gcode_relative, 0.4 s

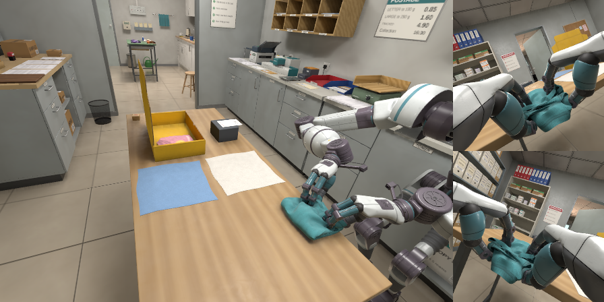R 691 -87 15, 52 32 -79, 80 15 58, 31, tips 22 33 153, 29 84 154, 6 85 154. L 691 9 16, 52 -31 -79, -80 13 -58, 36, tips 21 -29 153, 30 -85 155, 6 -85 155. Base. Camera 1214 284 525, -37 -78 -52, -92 38 7

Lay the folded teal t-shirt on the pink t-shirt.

T1 G91 G1 X0.1 Y-0.1 Z-0.8 A0.0 B0.0 C0.0 S3.7
T1 M100 (thumb) -0.1 8.1 -2.5
T1 M100 (index) 0.0 -7.6 -1.8
T1 M100 (middle) 0.0 -6.0 -1.1
T2 G91 G1 X0.0 Y0.0 Z0.0 A0.0 B0.0 C0.0 S5.7
T2 M100 (thumb) 1.9 -18.9 -3.4
T2 M100 (index) 0.0 13.5 -2.3
T2 M100 (middle) 0.0 7.4 -1.7
